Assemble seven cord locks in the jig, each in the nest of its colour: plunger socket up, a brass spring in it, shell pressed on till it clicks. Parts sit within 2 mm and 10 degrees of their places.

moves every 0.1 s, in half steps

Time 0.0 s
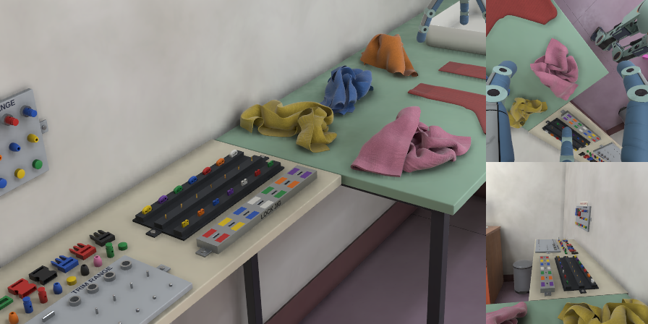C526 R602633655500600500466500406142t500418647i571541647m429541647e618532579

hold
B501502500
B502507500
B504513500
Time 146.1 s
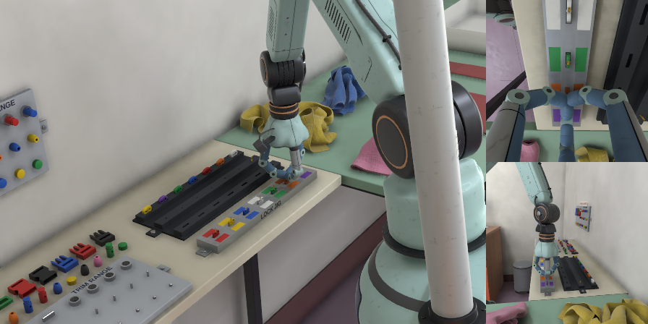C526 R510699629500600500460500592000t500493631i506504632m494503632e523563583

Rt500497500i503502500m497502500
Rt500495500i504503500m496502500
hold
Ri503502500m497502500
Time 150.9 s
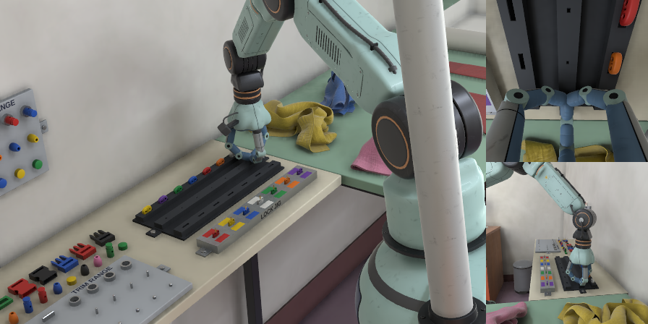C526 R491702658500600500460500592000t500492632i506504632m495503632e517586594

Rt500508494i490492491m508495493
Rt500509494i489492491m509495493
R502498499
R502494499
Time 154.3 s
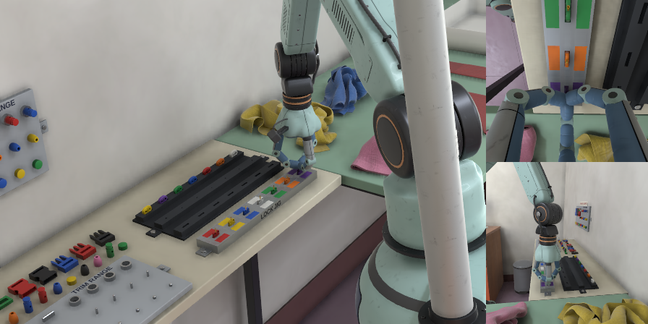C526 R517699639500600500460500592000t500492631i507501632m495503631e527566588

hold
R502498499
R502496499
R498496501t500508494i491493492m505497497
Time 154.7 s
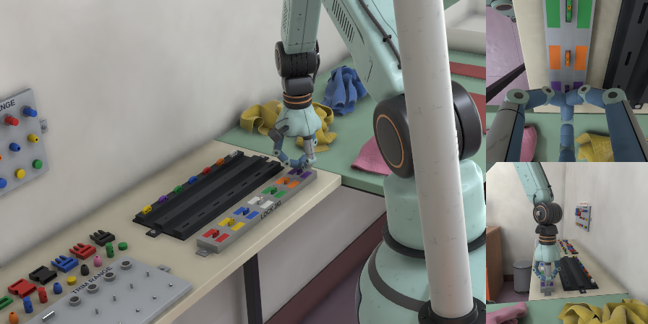C526 R517698639500600500460500592000t500492631i507501632m495503631e527566587

R496496501t500507495i493495494m503498499
R498498501
R502502499i492495494
R502504499
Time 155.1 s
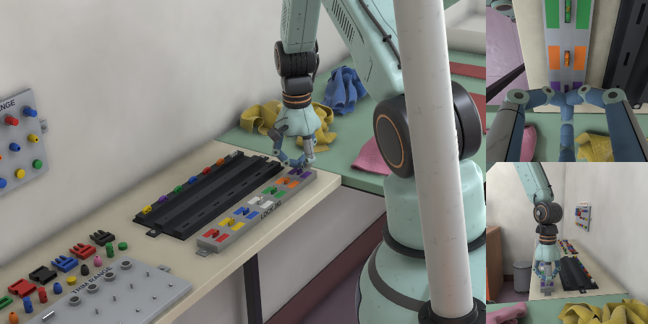C526 R517698639500600500460500592000t500493631i507501632m495503631e527566587

R502504499
R500504500
R500504500
R500504500
Rt500507494i491495493m504497498
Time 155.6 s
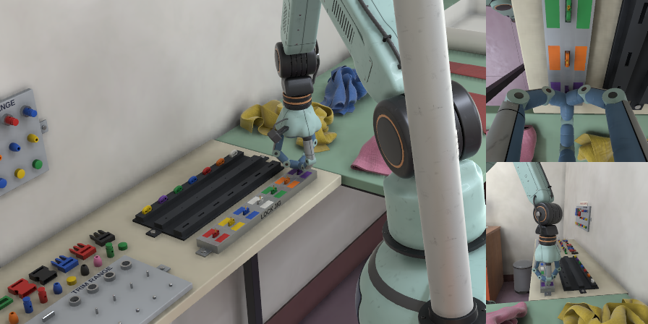C526 R517699639500600500460500592000t500493631i507501632m495503631e527566588

Rt501508493i490494491m506496496
Rt501509493i489493491m507495496
R500502500i489494491
R500498500
R502496499
R500496500t501508493i490495492m505496497
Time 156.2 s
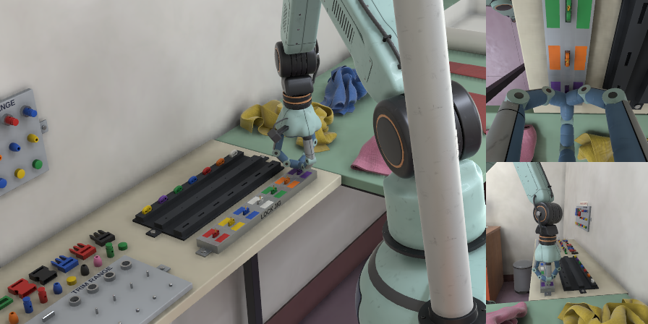C526 R517698639500600500460500592000t500493631i507502632m495503631e527566587

Rt501507495i491496494m502497499
R497502499
R499504498
R500504500t501507494
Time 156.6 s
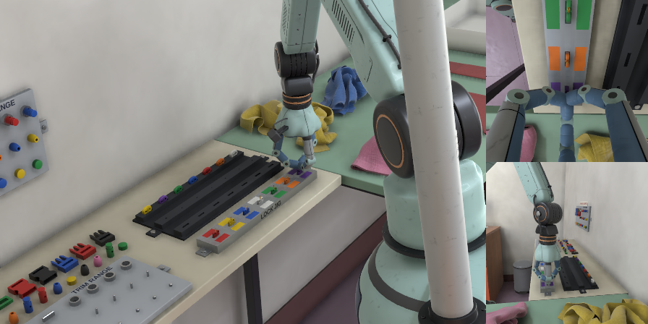C526 R517698639500600500460500592000t500493632i507502632m494503632e527566587

R500504500
R500504500
Rt501508493i490496492m504496497
Rt501508493i489495491m505495497
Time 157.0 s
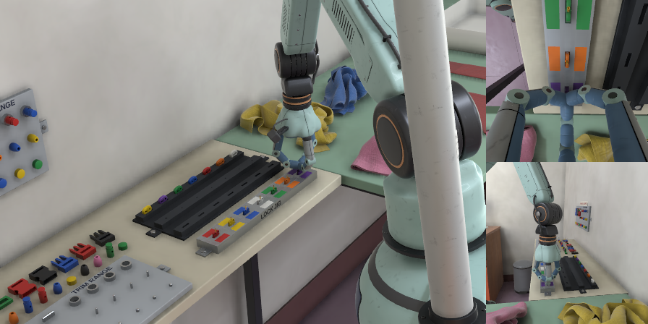C526 R517699639500600500460500592000t500493631i506502632m494503631e527566588

Rt501509492i488494490m506495496
Rt501509492
R502498499t501509492
R502496499t501509492
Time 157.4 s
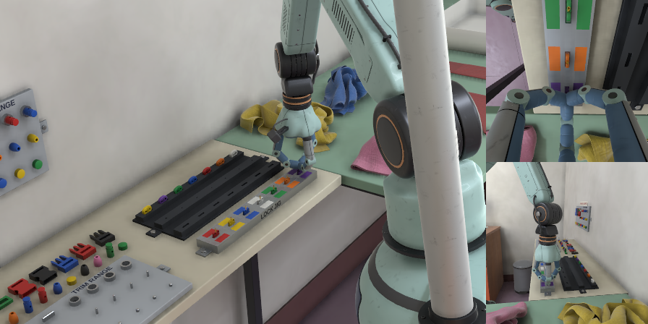C526 R517698639500600500460500592000t500493631i506502632m494503631e527566587

R500496500t501508493i490495492m504496498
R498498501t501506494i491497493m502497499
R498502501
R500504500
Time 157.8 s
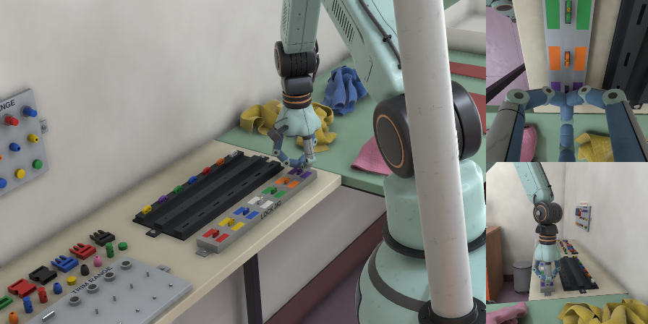C526 R517698639500600500460500592000t500493631i506502632m494503631e527566587

R500504500
R500504500
hold
Rt501507494m503497499
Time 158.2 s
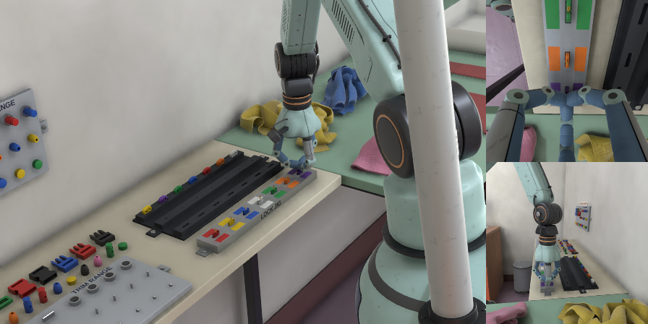C526 R517699639500600500460500592000t500493631i506503632m494503631e527566588

Rt501508494i490495493m504496499
Rt501509493i489495491m505495497
Rt501509493i488494491m506495497
Rt501509493
R500498500t501509493
R502496499
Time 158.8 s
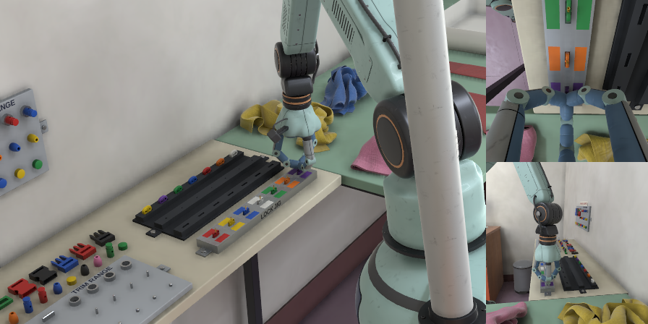C526 R517698639500600500460500592000t500493631i506502632m494503631e527566587

Rt501508493i490495492m504496498
R500498500t501507494i492496493m503497499
R498500501t501507494
R499504503t501507494
R500506500t501507494
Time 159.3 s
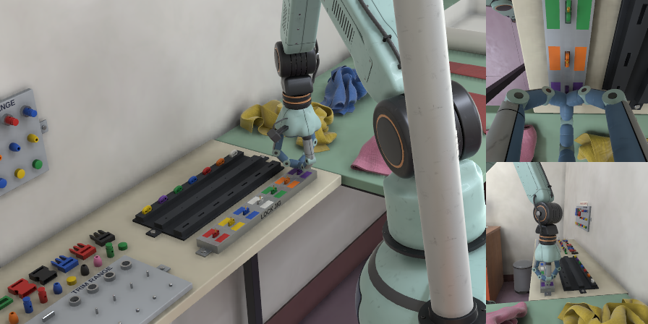C526 R517698639500600500460500592000t500492631i506502632m494503631e527566588

R500504500
Rt501507494i491496493
Rt501508493i490496492m504496498
Rt501509493i489495491m505496497
Rt501509492i488495490m506495497
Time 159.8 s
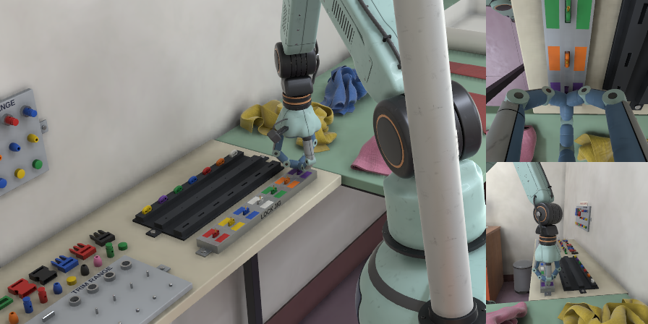C526 R517699639500600500460500592000t500493631i506503632m494503631e527566588

Rt501509492
R500500500t501509492
R502496499
R500496500t501508493i490496492m504496498
Rt501507494i492497493m503497499
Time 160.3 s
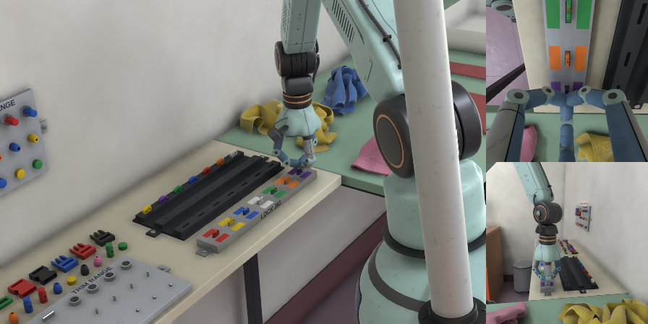C526 R517698639500600500460500592000t500493631i506503632m494503631e527566587

R498502501
R501504502
R501504502
R500504500
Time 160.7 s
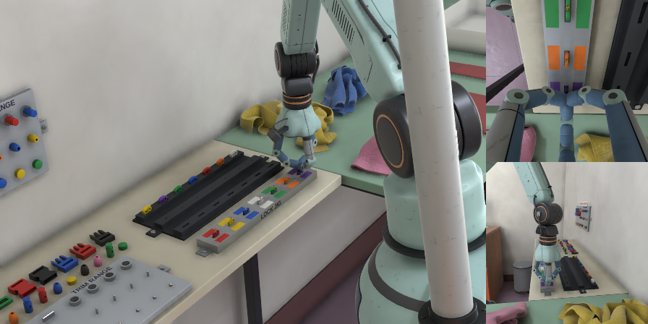C526 R517699639500600500460500592000t500493631i506503632m494503631e527566588

hold
Rt501508494i490496493
Rt501509493i489495491m505496498
Rt501509492i488494490m506495497
Rt501509492
R500498500t501509492
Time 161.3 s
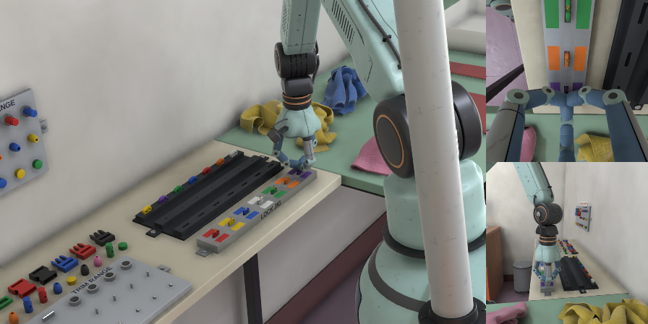C526 R517699639500600500460500592000t500493631i506503632m494503631e527566588

R500496500t501509492
R500496500t501508493i490495492m504496498
R498496501t501507495i491496494m503497500
hold
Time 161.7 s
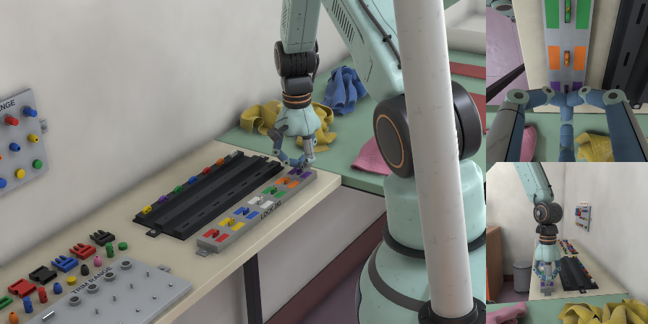C526 R517698639500600500460500592000t500493631i506503632m494503631e527566587

R502502499m503497499
R502504499
R500504500
R500504500
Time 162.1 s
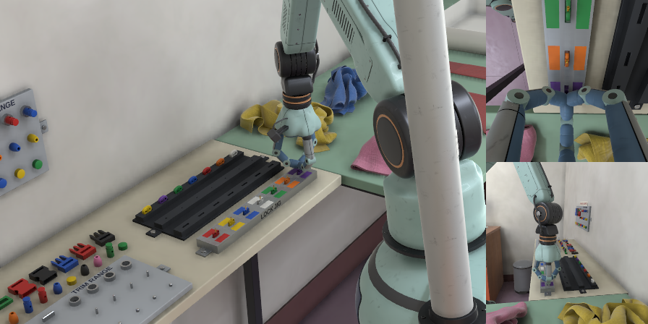C526 R517698639500600500460500592000t500493632i506503632m494503632e527566588

R500504500
hold
Rt501508493i490495492m504497498
Rt501509492i489495490m505496497
Ri488494490m506495497
Rt501509492
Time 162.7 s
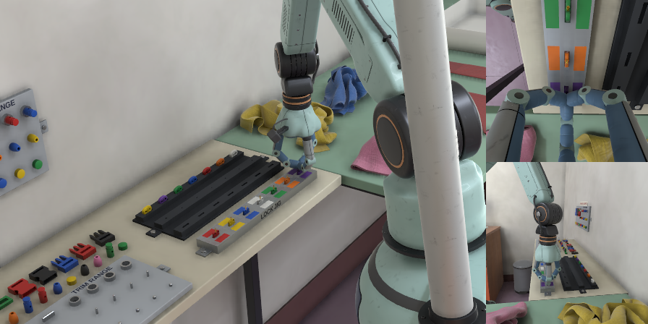C526 R517699639500600500460500592000t500493631i506503632m494503631e527566588

R500500500t501509492i488494490
R500496500t501509492
R500494500t501508493i490495491m504497498
R498496501t501507494i491496493m503498499
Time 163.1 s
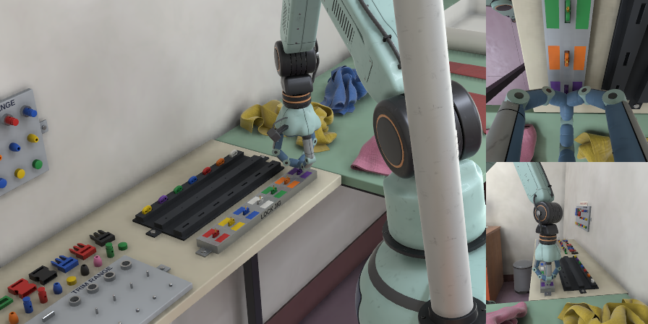C526 R517698639500600500460500592000t500493631i506503632m494503631e527566587

hold
R500502500
R502504499
R502504499
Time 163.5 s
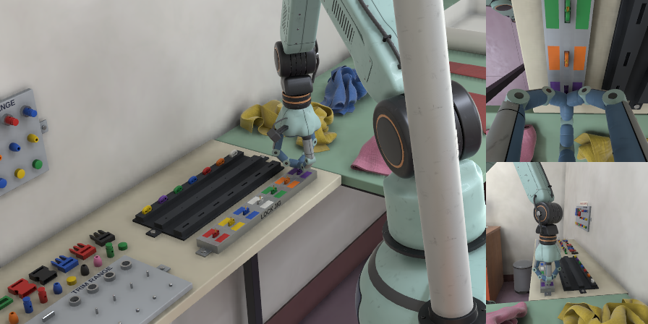C526 R517698639500600500460500592000t500493631i506503632m494503631e527566587

R500504500
R500504500
R500504500
Ri490495492m504497499
Rt501509493i489495491m505496498
Rt501509492i488494490m507495497
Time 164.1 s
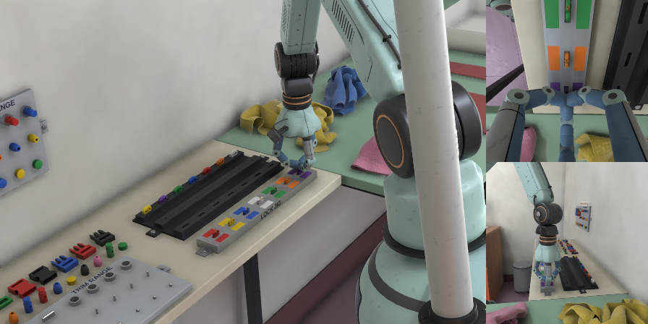C526 R517699639500600500460500592000t500493631i506503632m494503631e527566588

R500502500
R500498500
R500496500m506496497
R500496500t501508493i490495491m504497498
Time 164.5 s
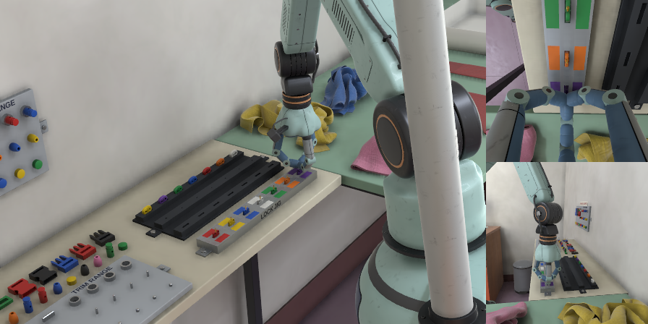C526 R517698639500600500460500592000t500493631i506503632m494503631e527566587

R498496501t501507494i491496493m503498499
hold
R500502500
R502504499
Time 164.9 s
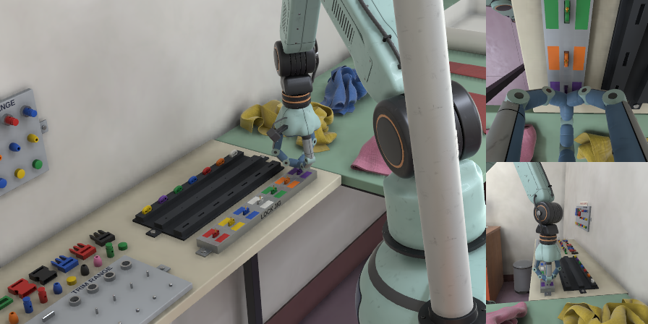C526 R517698639500600500460500592000t500493631i506503632m494503631e527566587

R502504499
R500504500
R500504500
R500504500
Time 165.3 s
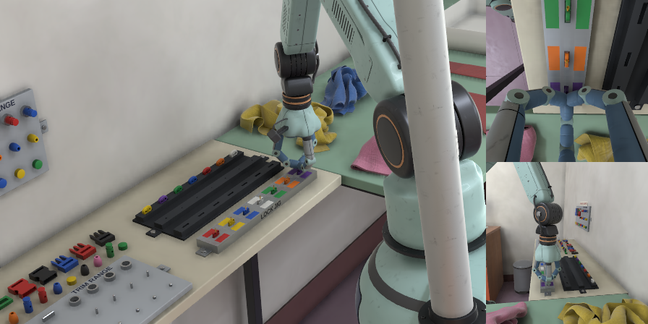C526 R517699639500600500460500592000t500493631i506503632m494503631e527566588

Ri490495492m504497499
Rt501509493i489495491m505496498
Rt501509492i488494490m507496497
R500502500
R500498500
R500496500
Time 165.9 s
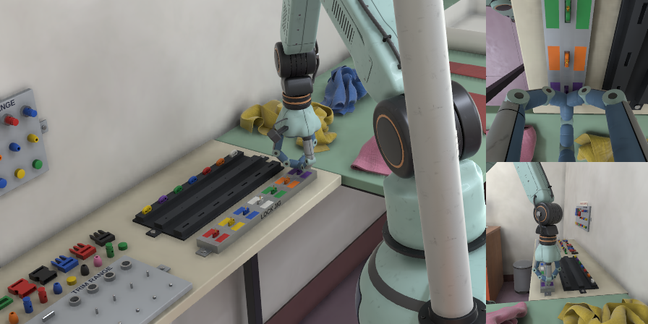C526 R517698639500600500460500592000t500493631i505503632m494503631e527566588

R500496500t500507494i491496493m503498499
R498496501
hold
R500502500
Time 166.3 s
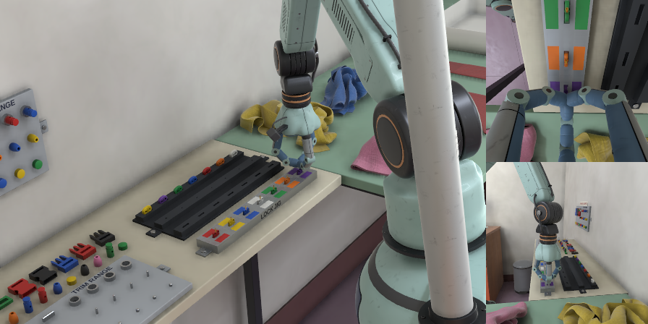C526 R517698639500600500460500592000t500493631i505503632m494503631e527566587

R502504499
R502504499
R500504500
R500504500
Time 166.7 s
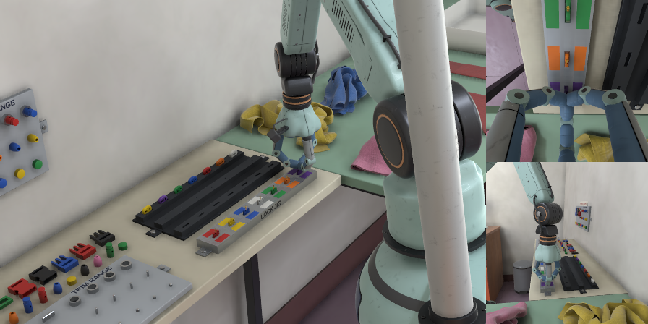C526 R517699639500600500460500592000t500493631i505503632m494503631e527566588

R500504500
Ri490495492m504497499
Rt500509493i489495491m506496498
Rt500509492i488494490m507496497
R500502500
R500498500
